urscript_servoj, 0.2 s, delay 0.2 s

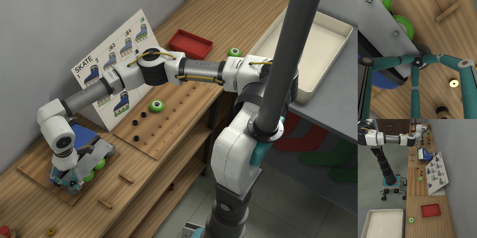R joints 77 -7 -94 59 -101 81 134, 500 211 92, 0 0 -100, -39 92 0, 15, tips 0 -13 198, 10 10 199, -13 2 199. Torso joints 444. Base. Camera -178 689 1487, 30 -52 -80, -84 -55 4
servoj([1.3419, -0.1199, -1.6339, 1.0273, -1.7618, 1.4200, 2.3400])
rq_move(234)
set_thumb([0.000, -0.013, 0.198])
set_index([0.010, 0.010, 0.199])
set_middle([-0.013, 0.002, 0.199])
set_torso([0.444])
set_base([0.000, 0.000, 0.0000])

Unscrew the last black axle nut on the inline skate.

servoj([1.3453, -0.1178, -1.6397, 1.0313, -1.7546, 1.4144, 2.1753])
rq_move(255)
set_thumb([0.000, 0.001, 0.193])
set_index([-0.004, -0.012, 0.190])
set_middle([0.014, 0.004, 0.191])
set_base([0.000, 0.000, 0.0001])
